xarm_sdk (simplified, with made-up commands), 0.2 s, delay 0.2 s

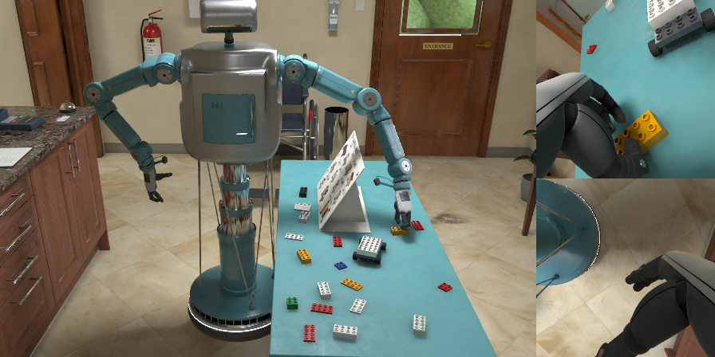R -3 -303 767, -73 41 -55, 45 -33 -83, 96, tips 15 -12 123, 21 106 124, 4 106 125. L 273 649 746, 0 0 -100, -98 -18 0, 14, tips 18 -26 106, 17 -67 107, 6 -43 74. Base. Camera 2030 244 1707, -91 -5 -40, -5 100 0
right.set_servo_cartesian([-3.1, -302.7, 766.9, -123.5, 3.2, 58.6])
right.set_gripper_position(850)
right.move_thumb(15.0, -12.1, 123.0)
right.move_index(21.2, 105.7, 124.2)
right.move_middle(4.1, 106.4, 125.3)
left.set_servo_cartesian([273.4, 649.1, 746.0, -179.9, 0.2, -79.8])
left.set_gripper_position(125)
left.move_thumb(17.6, -25.9, 106.0)
left.move_index(17.4, -67.0, 107.2)
left.move_middle(6.3, -43.2, 74.5)
base.move(0.0, 0.0, 0.0)

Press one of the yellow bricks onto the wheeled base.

right.move_thumb(15.0, -12.0, 123.1)
right.move_index(21.2, 105.6, 124.3)
right.move_middle(4.0, 106.3, 125.3)
left.set_servo_cartesian([273.4, 649.4, 736.4, -179.9, 0.2, -79.8])
left.set_gripper_position(109)
left.move_thumb(17.6, -28.4, 106.0)
left.move_index(17.4, -65.0, 107.2)
left.move_middle(6.3, -43.1, 74.5)
base.move(0.1, 0.0, 0.0)
